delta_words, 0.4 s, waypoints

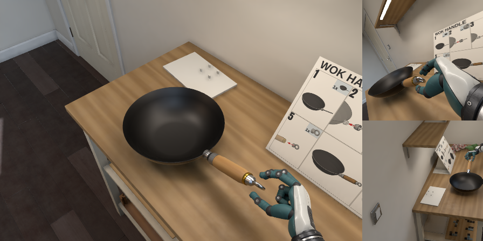R 161 599 344, -65 38 66, 56 -35 75, 35, tips 14 22 124, 21 70 125, 7 74 125, -10 41 62, -22 40 56. Base. Camera 732, -2 74 68, 100 3 0

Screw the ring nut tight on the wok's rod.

R right 2 down 1 tipaway 2 ccw 1 tipright 2 open 2t500499500i503502500m500500500r500500503l501500502
